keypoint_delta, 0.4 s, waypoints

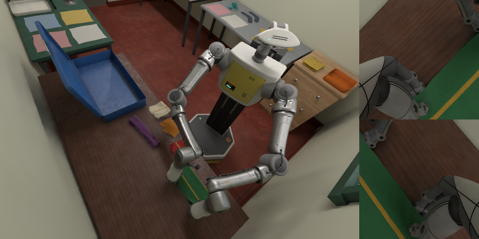R 117 970 224, 18 95 25, -54 31 -78, 9, tips 16 38 134, 25 63 135, 6 63 135, -11 43 72. L 233 970 65, 28 95 12, 87 -31 39, 6, tips 17 -40 134, 26 -63 135, 7 -61 135, -11 -44 71. Base. Camera 1776, 12 84 53, 99 -14 0

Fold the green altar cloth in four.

R497499501499501499487504483t499494500i500507500m500506500r500500499 L499498498501502502479506492t499508500i500494500m500493500r500501500 B500500500
